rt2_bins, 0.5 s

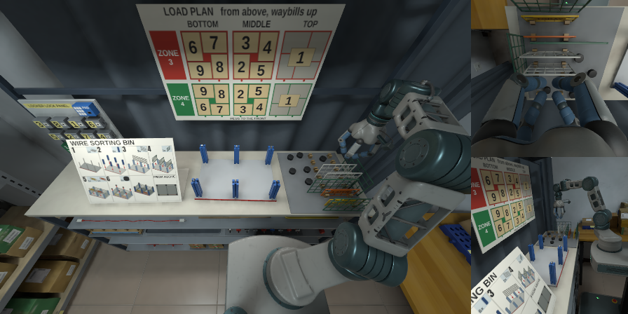R 471 -306 1063, 0 0 -100, 69 72 0, 22, tips 0 -21 158, 20 0 157, 0 20 157, -21 0 157. Base. Camera 18 165 1552, 65 2 -76, 2 -100 0

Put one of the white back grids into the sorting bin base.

0 128 129 79 134 129 125 220 128 128 128 128 128 128 128 128 128 128 128 128 128 128 128
